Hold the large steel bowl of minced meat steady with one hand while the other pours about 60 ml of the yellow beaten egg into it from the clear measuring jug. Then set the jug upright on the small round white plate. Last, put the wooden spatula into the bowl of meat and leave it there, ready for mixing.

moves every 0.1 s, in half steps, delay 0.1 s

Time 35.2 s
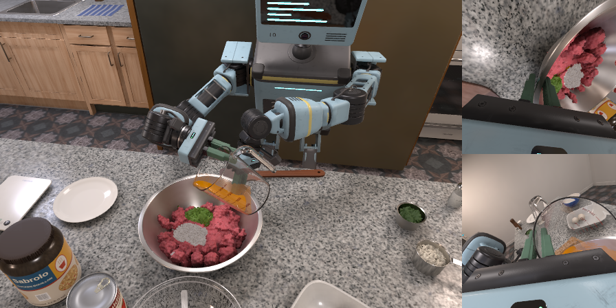C540 R497624402591515462459532414010e455653490 L496675420474591469441459431017e583629465

hold
hold
hold
hold
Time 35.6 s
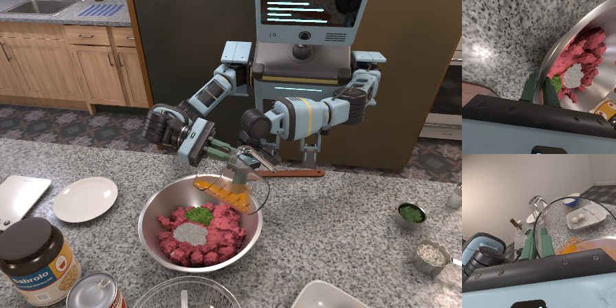C540 R497624402591515462459532414010e455653490 L496675420474591469441459431017e583629465

hold
hold
hold
hold
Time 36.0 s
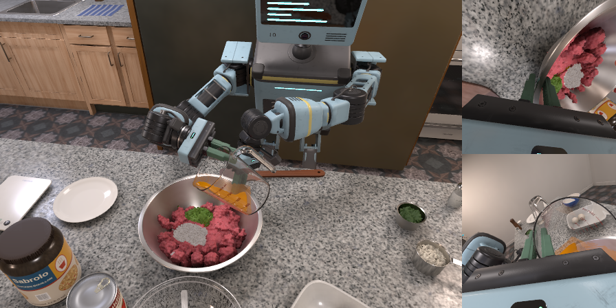C540 R497624402591515462459532415010e455653490 L496675420474591469441459431017e583629465

hold
hold
hold
hold
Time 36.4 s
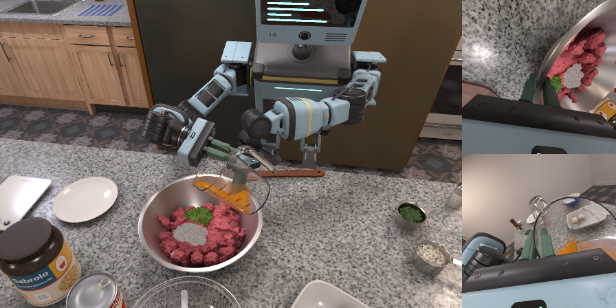C540 R497624402591515462459532415010e455653490 L496675420474591469441459431017e583629465

hold
hold
hold
hold
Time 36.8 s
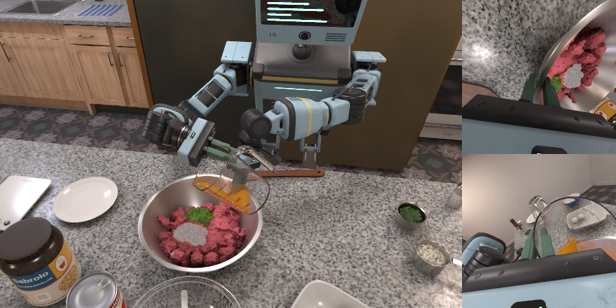C540 R497624402591515462459532415010e455653490 L496675420474591469441459431017e583629465

hold
hold
hold
hold
